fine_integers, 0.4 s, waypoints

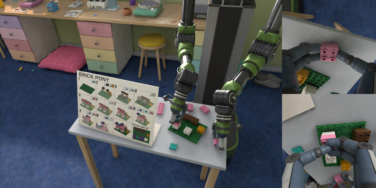R 517 -180 52, 1 0 -100, -94 34 -1, 0, tips 0 -3 127, 12 4 128, -12 4 128. L 563 23 6, 0 0 -100, 99 16 0, 27, tips 0 22 129, 12 -22 130, -12 -22 130. Base. Camera 1244 -96 848, -72 -26 -65, -30 95 -5
51716,-18048,5228,-18077,25614,-92,0,0,-330,12730,1151,402,12801,-1152,360,12838,56312,2336,587,20298,23952,-32,2703,0,2215,12894,1152,-2196,13033,-1151,-2201,13045,0,0,0

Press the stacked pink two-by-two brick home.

51464,-18101,3797,-18078,25630,-53,9,0,33,12535,1152,184,12840,-1152,30,12771,56402,2304,527,20302,23959,-41,1219,0,1566,12622,1152,-1705,12848,-1151,-1711,12860,-9,1,1
